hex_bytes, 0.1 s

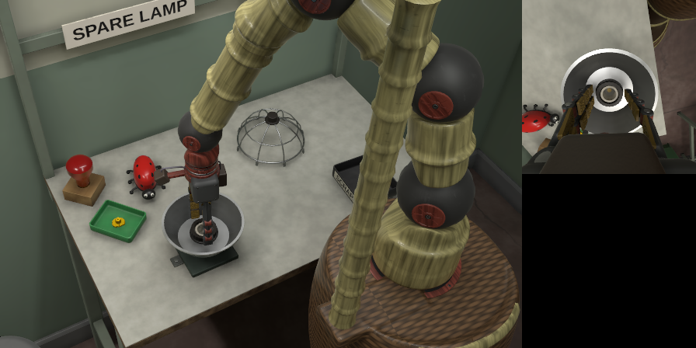R -76 1148 908, 0 100 0, 25 0 -97, 65. Camera 1241, 3 74 68, 100 -4 0

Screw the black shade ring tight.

8018007FC80480757481E
